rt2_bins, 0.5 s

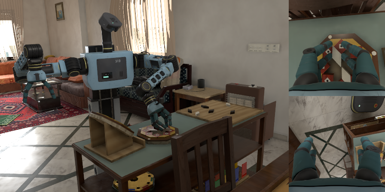R 337 -465 1061, 0 0 -100, 0 100 0, 112, tips 19 -66 131, 19 66 131, -19 66 131, -19 -66 131. L 602 81 885, 56 24 -79, 21 -97 -14, 20, tips 19 18 131, 19 -18 131, -19 -19 131, -19 18 131. Base. Camera 1638 -563 1342, -86 44 -24, 46 88 -4

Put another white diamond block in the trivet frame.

0 128 128 128 128 128 128 0 128 128 128 128 128 128 128 128 128 128 128 128 127 127 121 128 128 129 209 128 128 128 128 128 128 128 129 127 128 128 127 128 128 128
